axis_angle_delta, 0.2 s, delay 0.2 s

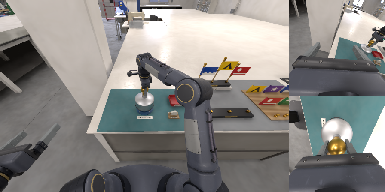R 570 0 193, 0 0 -100, 98 18 0, 53. L 211 359 334, 96 10 -28, 15 -97 17, 110. Base. Head 0 45. Camera 52 1 665, 71 0 -71, 0 -100 0

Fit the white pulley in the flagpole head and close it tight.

right position: 0.0 -0.1 0.1; rotation: 0.00 0.01 1.00 53.2; gripper: 4.3
left position: 0.0 0.0 0.0
base: 0.0 0.0 0.0
head: 0.2 -0.1
